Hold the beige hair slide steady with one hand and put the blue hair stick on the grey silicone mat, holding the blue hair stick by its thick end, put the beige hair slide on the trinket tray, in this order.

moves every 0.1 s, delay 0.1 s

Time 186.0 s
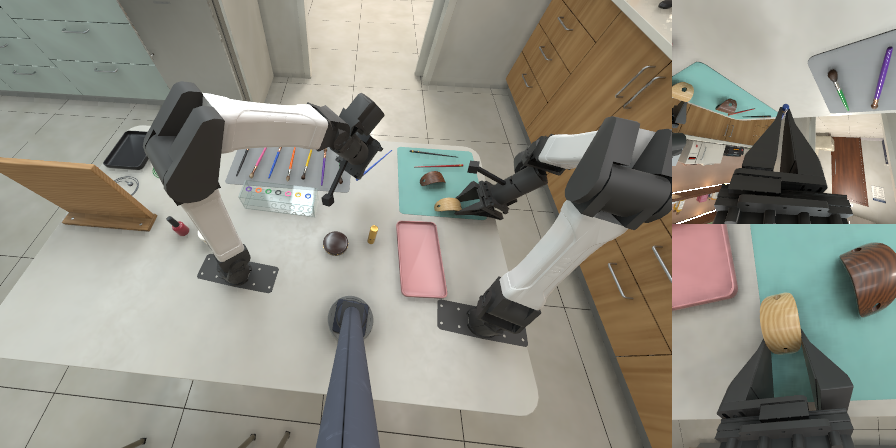C560 R583652352450586505498493600040 L513636371539581544426499567006

L470501520499470500500
L471503522500470501500
L474505523500470501500
L476509522500472501500
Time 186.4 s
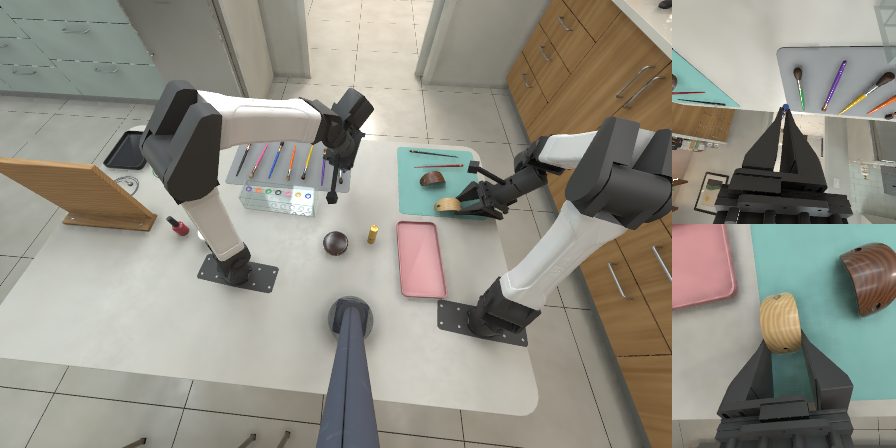C560 R583652352450586505498493600040 L502637380517581556404500529006

L477512519500475500500
L481514514500481501500
L484515509499488501500
L489513504499494501500
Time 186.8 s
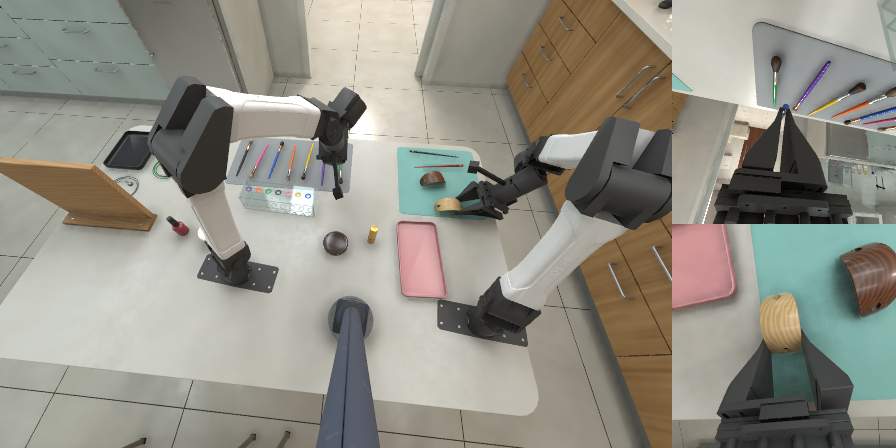C560 R583652352450586505498493600040 L496640385503581559400501504006

hold
hold
hold
L498510498499498501500
L498516495498499501500
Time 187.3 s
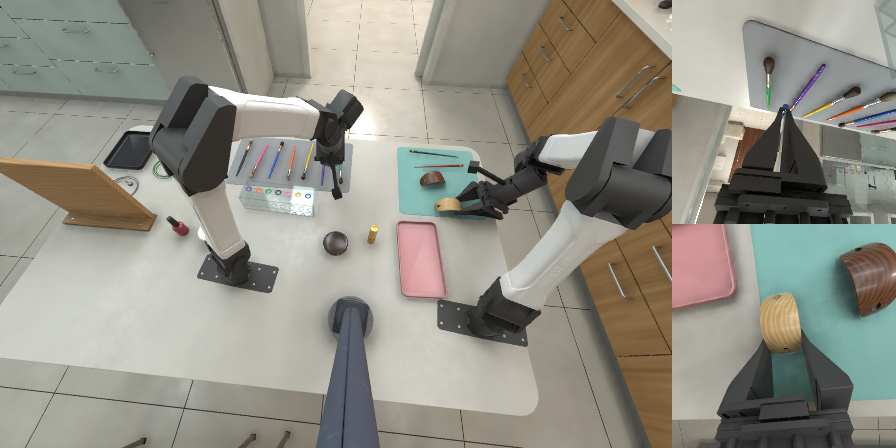C560 R583652352450586505498493600040 L495642385503581559400501503006

L498523493
L500527491497500501500
L501526492
L502522494
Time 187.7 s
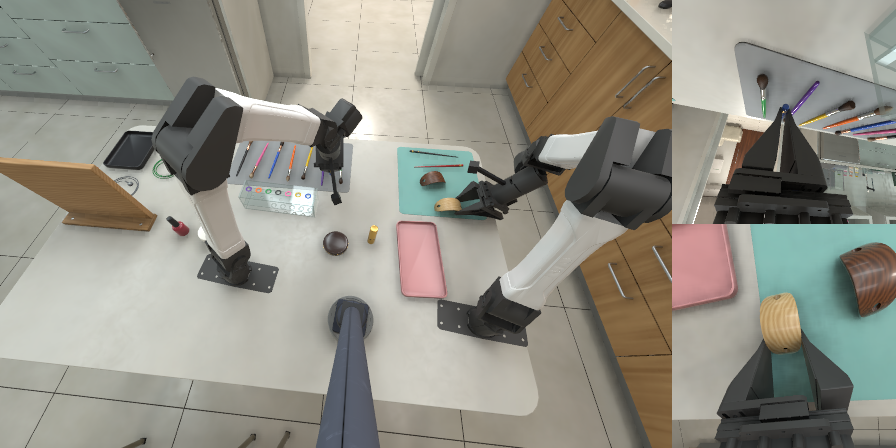C560 R583652352450586505498493600040 L494647383501582557400500503006

L502517496
L502514497
hold
hold
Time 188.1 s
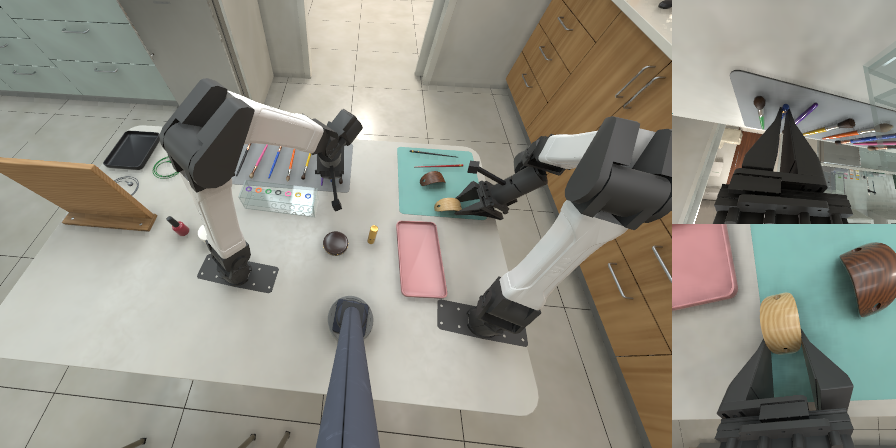C560 R583652352450586505498493600040 L495652382501583556400500503006

L500509498499500500513
hold
hold
hold
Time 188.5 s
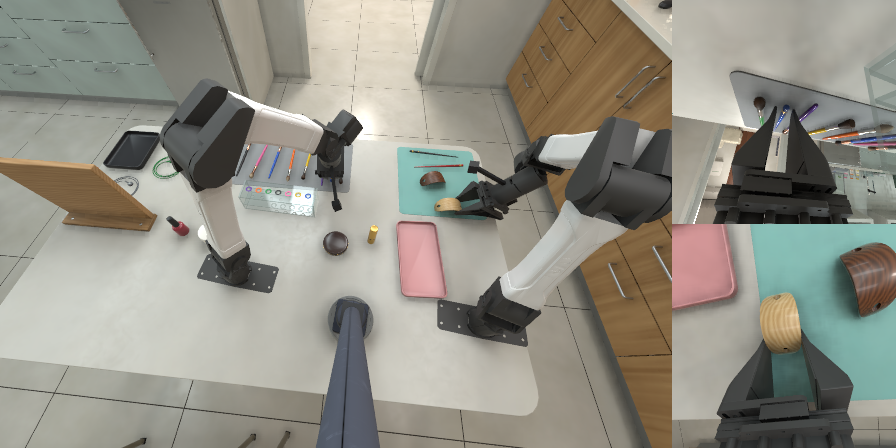C560 R583652352450586505498493600040 L494652382502582557400500503019

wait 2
L501506498
L503495499500500498500
L505483500501500497500
R499499498 L505469499
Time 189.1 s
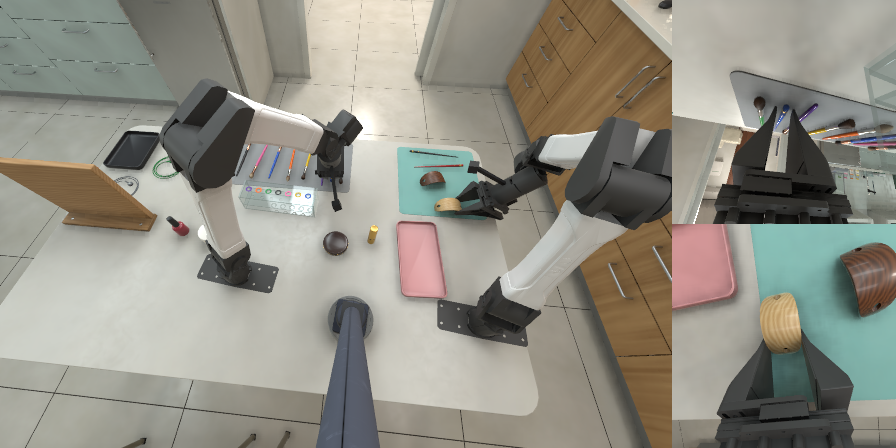C560 R583652352450586505498493600040 L495652382502583556400500503019

R499497498 L505457498502500498500
R498491495 L505447496
R494485491499500500500 L503443493
R487477483 L500444490
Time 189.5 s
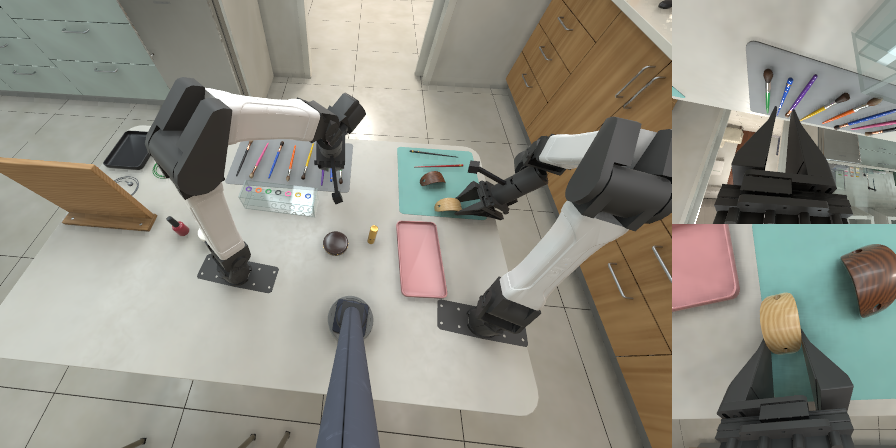C560 R582649350450586505497493600040 L495636380503582557400501503019

R481474475500500500500 L499449488502499499500
R474478465 L498461489
R472485460 L498473494
R470492458500500501500 L498483497
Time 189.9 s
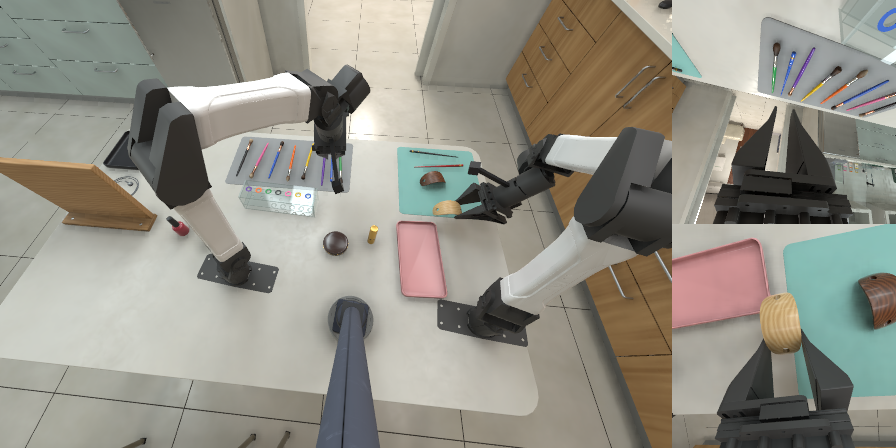C560 R575642341450587505497492600040 L495623376503582557400501503019

R471496460501500500500
R471501460502499500500 L500491500
R473504461
R474509463501500501500
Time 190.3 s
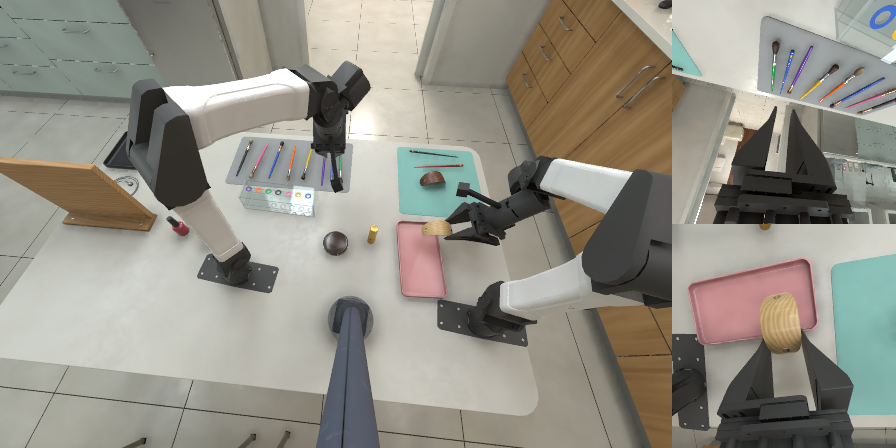C560 R564641325450587505495492600040 L495622376503582557400501503019

R477512469
R483512478501500501500
R489509487
R494505495
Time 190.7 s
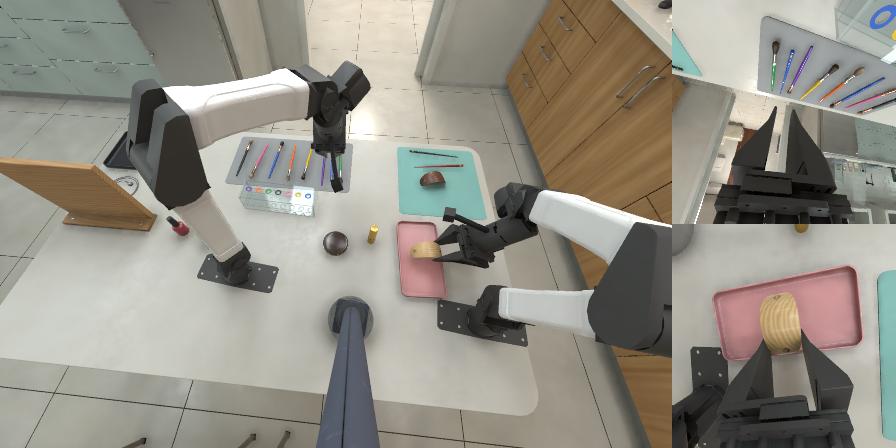C560 R556645314450587504495492600040 L495622376503582557400501503019

hold
hold
hold
R496505501499500502500
R494510501498500502500
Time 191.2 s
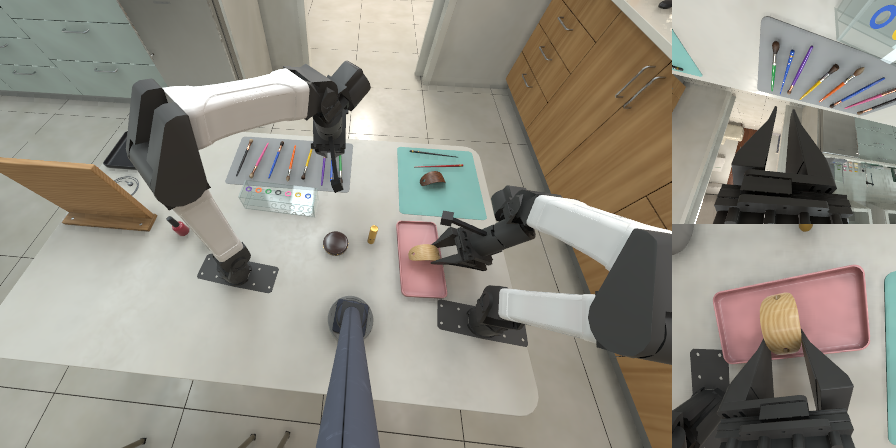C560 R555646313450586505495492600040 L495622376503582557400501503019

R494513501498500502500
R495514501
R497512500
R498509499
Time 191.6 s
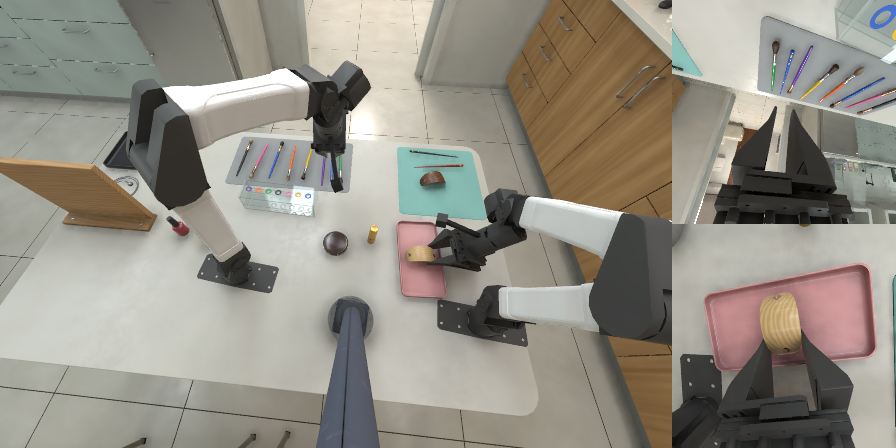C560 R554650314449586504495493600040 L495622376503582557400501503019

R499507498
hold
hold
hold
R501507498499500499516
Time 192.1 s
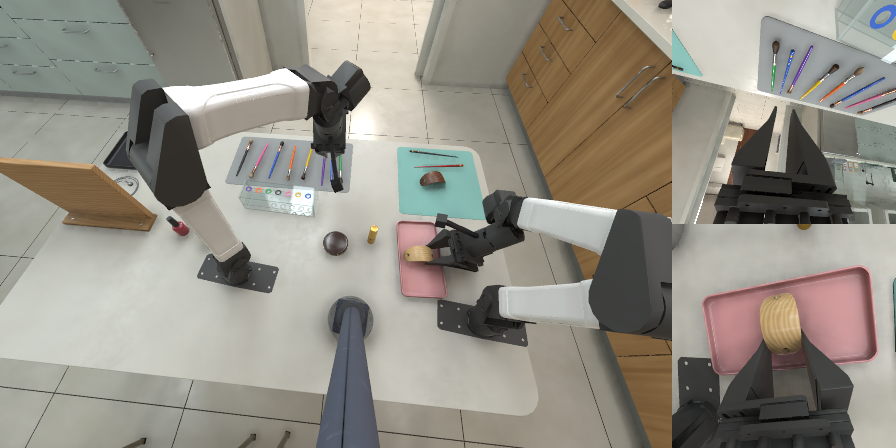C560 R553650314447585504495492600040 L495622376503582557400501503019

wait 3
R501505497
R501503497
R503498498500500499500
R508489502502500498500
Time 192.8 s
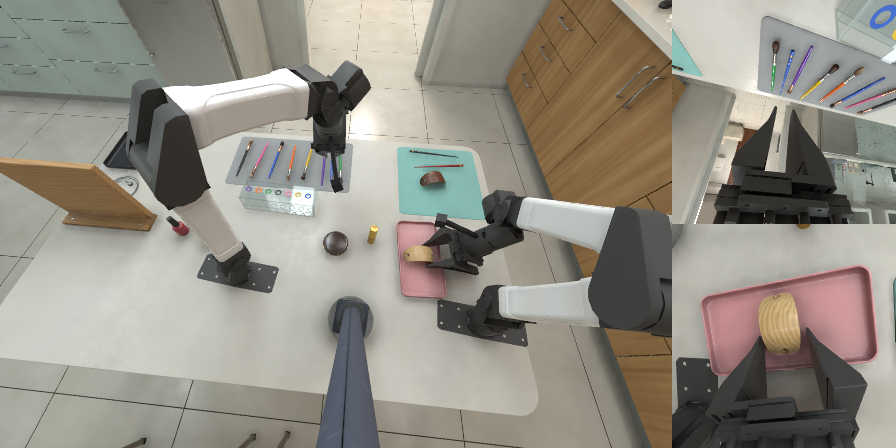C560 R553651314447585504495493600056 L495622376503582557400501503019

R513478503504500497500
R518470504504500496500
R520465502
R519463500501500497500
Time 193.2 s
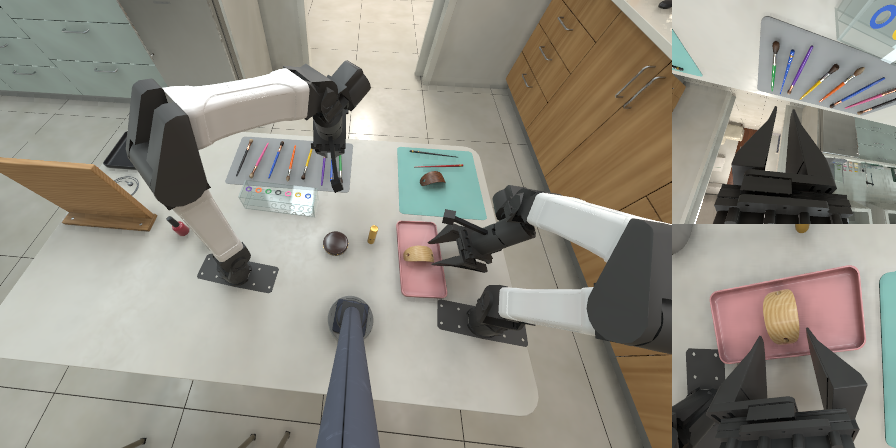C560 R557644314449586505495491599056 L495622376503582557400501503019

R516466499500500498500
R512473499
R507482500
R504490500
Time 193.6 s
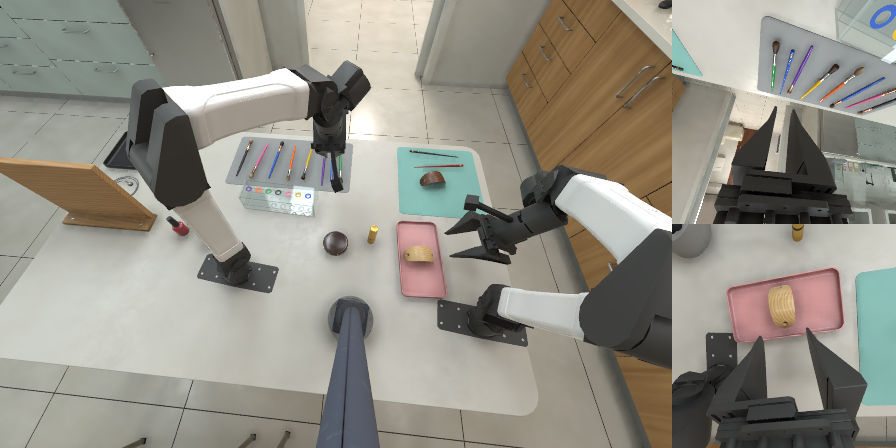C560 R563632314450587505495491600056 L495622376503582557400501503019

hold
hold
hold
hold
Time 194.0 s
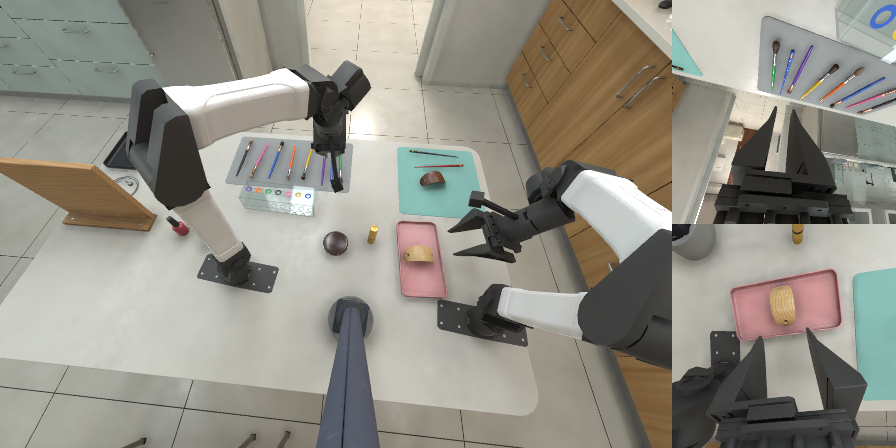C560 R564630314450587505495492600056 L495622376503582557400501503019

hold
hold
hold
hold
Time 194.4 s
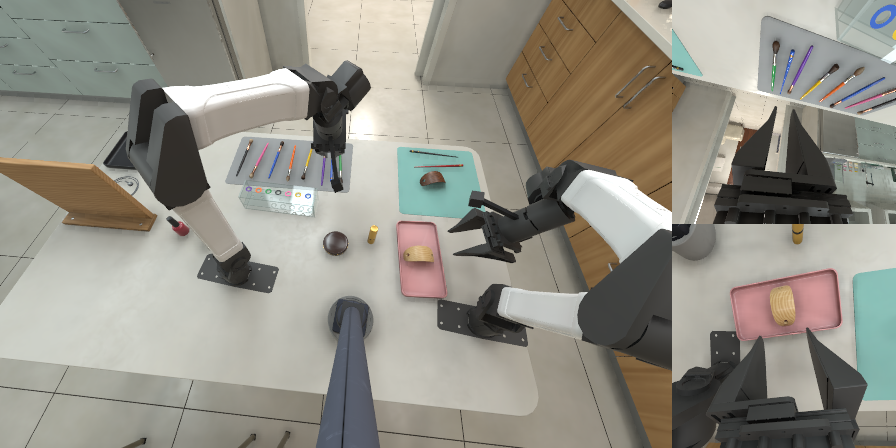C560 R564630314450587505495492600056 L495622376503582557400501503019

hold
hold
hold
hold
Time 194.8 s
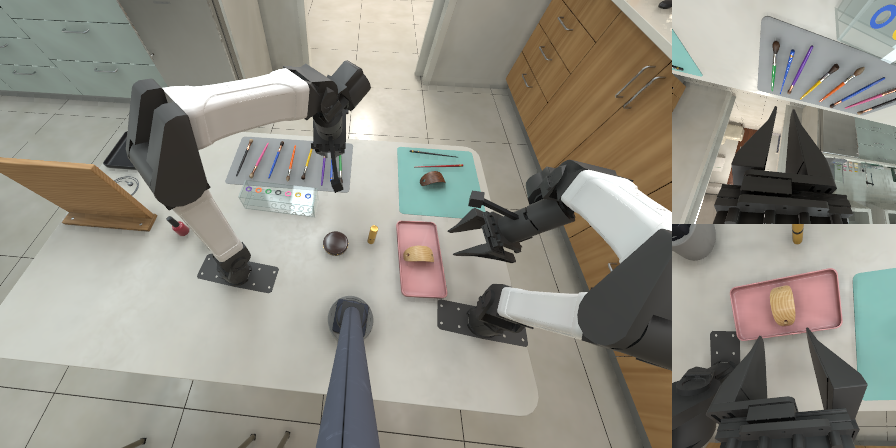C560 R564630314450587505495492600056 L495622376503582557400501503019

done
